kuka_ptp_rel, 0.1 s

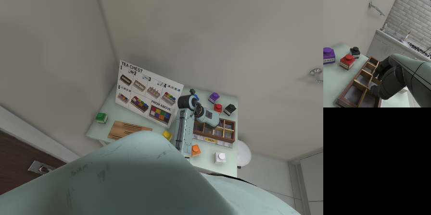R joints -53 11 98 -42 -101 88, 489 304 107, 15 8 -98, 73 -68 6, 27, tips 19 33 149, 31 79 150, 8 80 150, -13 48 79. Torso joints 786. Base. Head 62 57. Camera 62 61 893, 26 48 -84, 88 -47 0

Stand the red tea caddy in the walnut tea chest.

PTP_REL {A1 1.36, A2 1.71, A3 -1.46, A4 0.98, A5 2.17, A6 -4.64}
GRIP(38.4)
